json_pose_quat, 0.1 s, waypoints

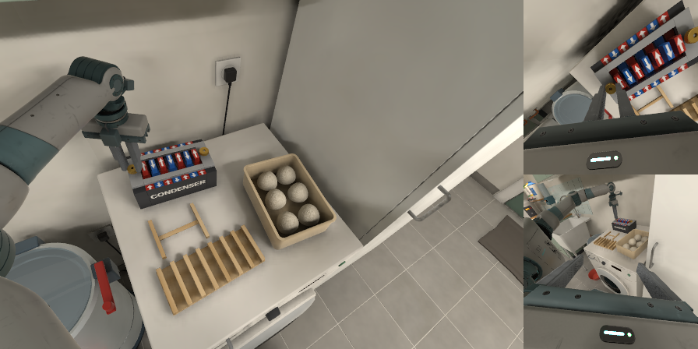R 362 -313 342, 23 87 -44, 85 -40 -34, 128. L 687 508 115, 0 0 -100, -4 -100 0, 24. Base. Camera 241 261 701, 59 -14 -79, -4 -99 14
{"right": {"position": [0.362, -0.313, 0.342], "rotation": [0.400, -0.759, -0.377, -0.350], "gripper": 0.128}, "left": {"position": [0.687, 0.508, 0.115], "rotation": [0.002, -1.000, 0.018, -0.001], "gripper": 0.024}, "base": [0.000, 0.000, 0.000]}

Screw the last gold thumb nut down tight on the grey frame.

{"left": {"rotation": [0.002, -1.000, 0.007, 0.000], "gripper": 0.034}, "base": [0.000, 0.000, -0.001]}
